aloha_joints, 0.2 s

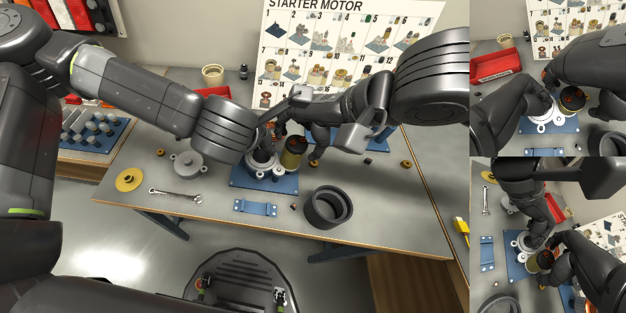R joints 112 48 -88 130 83 -63 38, 392 -66 949, 0 0 -100, 64 77 0, 66, tips 15 6 124, 24 87 125, 7 87 126, -10 40 66, -22 39 59. L joints 110 27 -97 133 59 -80 141, 395 -20 907, 1 -50 -87, -94 -30 16, 0, tips 11 -45 123, 17 -51 125, 6 -44 72, -10 -40 64, -21 -39 57. Torso joints 195. Base. Camera 140 13 1265, 53 12 -84, 17 -98 -3
[1.926, 0.467, -1.691, 2.323, 1.023, -1.397, 2.457, 0.00, 0.011, -0.045, 0.123, 0.017, -0.051, 0.125, 0.006, -0.044, 0.072, -0.010, -0.040, 0.064, -0.021, -0.039, 0.057, 1.950, 0.834, -1.537, 2.276, 1.447, -1.093, 0.659, 0.69, 0.015, 0.006, 0.124, 0.024, 0.087, 0.125, 0.007, 0.087, 0.126, -0.010, 0.040, 0.066, -0.022, 0.039, 0.059, 0.195, 0.000, 0.000, 0.000]

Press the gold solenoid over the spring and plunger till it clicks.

[1.925, 0.460, -1.717, 2.322, 1.001, -1.385, 2.474, 0.00, 0.016, -0.060, 0.116, 0.020, -0.037, 0.118, 0.006, -0.044, 0.069, -0.010, -0.040, 0.061, -0.020, -0.040, 0.055, 1.939, 0.837, -1.568, 2.287, 1.408, -1.069, 0.673, 0.69, 0.015, 0.006, 0.124, 0.023, 0.088, 0.125, 0.006, 0.087, 0.125, -0.010, 0.041, 0.066, -0.022, 0.039, 0.059, 0.195, 0.000, 0.000, 0.000]
